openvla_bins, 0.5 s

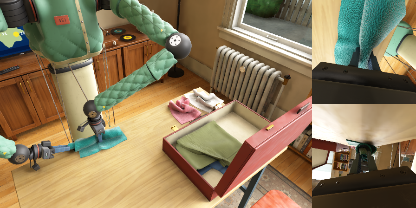R -451 221 1143, 76 -1 65, -64 -13 76, 18. L -309 185 1230, -1 78 63, -56 -53 64, 23. Base. Camera 939, 1 -78 -63

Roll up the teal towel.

120 129 123 122 128 122 42 128 128 128 128 128 128 50 128 128 128
